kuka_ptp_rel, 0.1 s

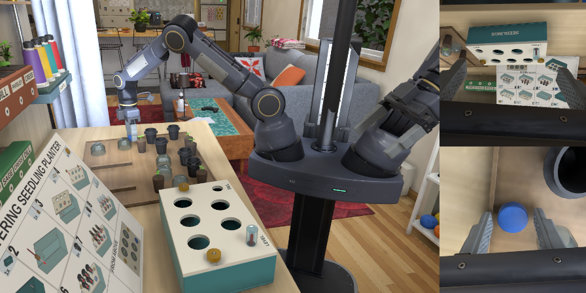R joints 67 34 -34 75 23 57 -64, 76 -717 888, -1 0 -100, 62 78 0, 50. L joints -2 -2 8 118 23 47 -72, 386 86 1123, 28 -62 -74, 91 40 0, 110. Torso joints 527. Base. Camera 1045 -21 1364, -86 -29 -41, -33 94 2

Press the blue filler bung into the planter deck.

R: GRIP(9.8)
